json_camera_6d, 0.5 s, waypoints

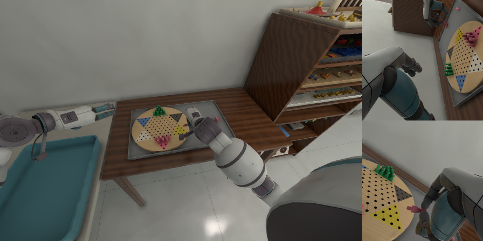R 48 18 746, -4 37 93, -18 -91 36, 0, tips 24 43 132, 27 70 135, 9 56 79. L -373 -17 594, -10 -9 99, -92 38 -6, 119, tips 21 14 152, 30 -130 154, 6 -130 154. Base. Camera 685, 0 -69 -72
{"right": {"position": [0.048, 0.018, 0.746], "rotation": [-0.983, 0.153, -0.101, -0.180, -0.915, 0.362], "gripper": 0.000, "thumb": [0.024, 0.043, 0.132], "index": [0.027, 0.070, 0.135], "middle": [0.009, 0.056, 0.079]}, "left": {"position": [-0.373, -0.017, 0.594], "rotation": [0.371, 0.920, 0.121, -0.923, 0.381, -0.063], "gripper": 0.119, "thumb": [0.021, 0.014, 0.152], "index": [0.030, -0.130, 0.154], "middle": [0.006, -0.130, 0.154]}, "base": [0.000, 0.000, 0.000]}

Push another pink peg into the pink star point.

{"right": {"position": [-0.045, 0.044, 0.717], "rotation": [-0.516, 0.839, -0.172, -0.853, -0.522, 0.011], "gripper": 0.000, "thumb": [0.025, 0.053, 0.128], "index": [0.029, 0.061, 0.130], "middle": [0.009, 0.056, 0.079]}, "left": {"position": [-0.373, -0.017, 0.594], "rotation": [0.372, 0.920, 0.121, -0.922, 0.381, -0.063], "gripper": 0.119, "thumb": [0.021, 0.013, 0.152], "index": [0.030, -0.130, 0.154], "middle": [0.006, -0.130, 0.154]}, "base": [0.000, 0.000, 0.000]}
